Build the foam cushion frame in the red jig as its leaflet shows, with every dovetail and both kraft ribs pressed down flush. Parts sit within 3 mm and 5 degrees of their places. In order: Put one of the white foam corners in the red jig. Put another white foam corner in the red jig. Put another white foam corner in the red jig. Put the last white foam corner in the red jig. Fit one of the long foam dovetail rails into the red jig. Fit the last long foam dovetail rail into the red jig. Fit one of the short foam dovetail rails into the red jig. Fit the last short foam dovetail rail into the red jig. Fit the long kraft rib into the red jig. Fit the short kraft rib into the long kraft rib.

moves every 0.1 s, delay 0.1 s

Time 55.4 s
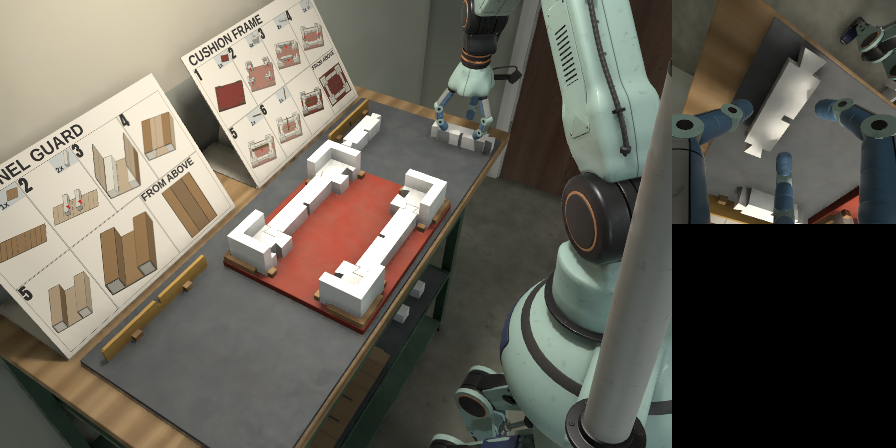C545 R566684507500600501453501412068t500458647i536521646m464521646e571565442

hold
hold
R500507500t500505500i496498500m504498500
R500514500
R500517500t500505500i496498500m504498500
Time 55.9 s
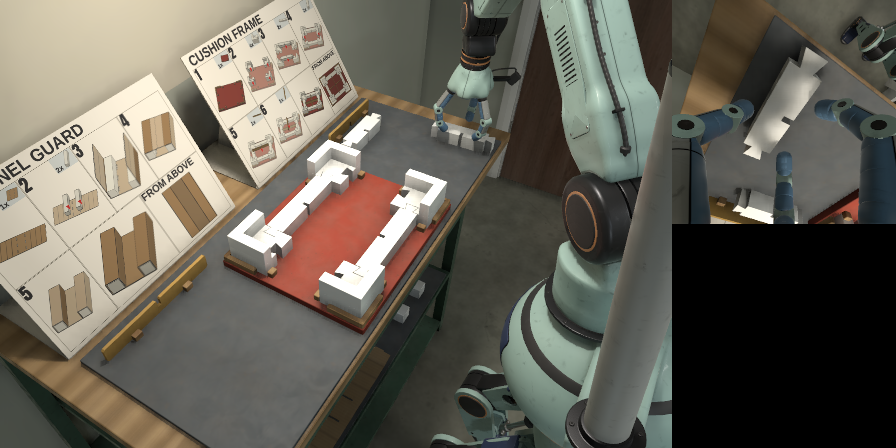C545 R566687508500600501453501412062t500462647i534519646m466520646e570566443

R500515500t500505500i496498500m504498500
R500510500t500505500i496498500m504497500
R500505500t500505500i496498500
R500502500t500505500i496498500m504497500
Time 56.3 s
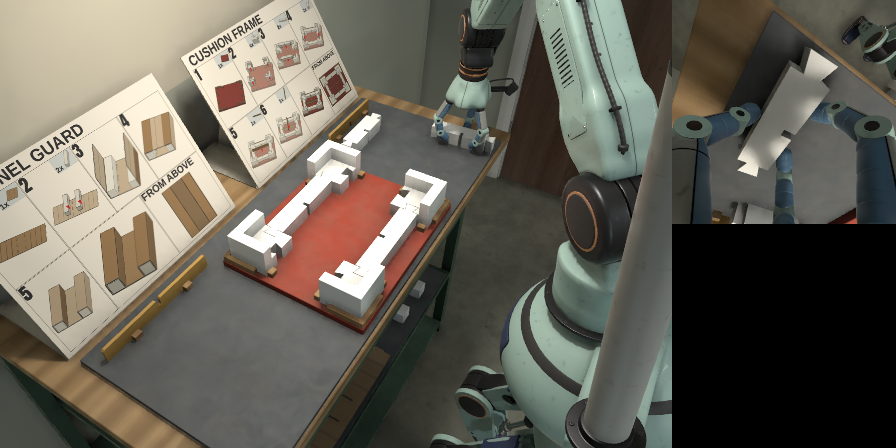C545 R566692508500600501453501412052t500467647i529517646m470518646e570569445

Rt500500499i496497500m504498500
Ri501500500m504497500
Rm504497500
R500500500m504497500
